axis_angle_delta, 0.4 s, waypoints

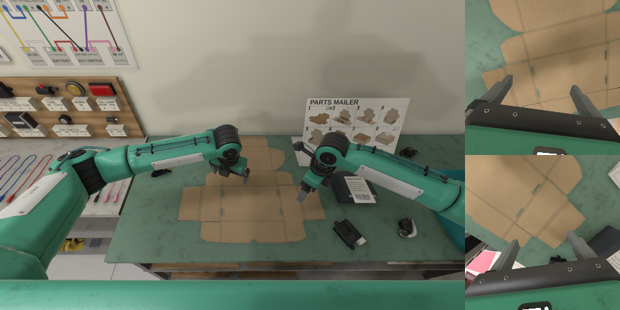R 481 -260 136, 0 3 -100, 76 -65 -2, 89. L 532 9 141, 13 -2 -99, -38 -92 -3, 107. Base. Head 0 50. Camera 133 -1 738, 64 0 -77, 0 -100 0

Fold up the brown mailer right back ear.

right position: 0.7 0.9 -0.1; rotation: 0.02 0.04 -1.00 4.3
left position: 0.0 0.0 0.0
base: 0.0 0.0 0.0
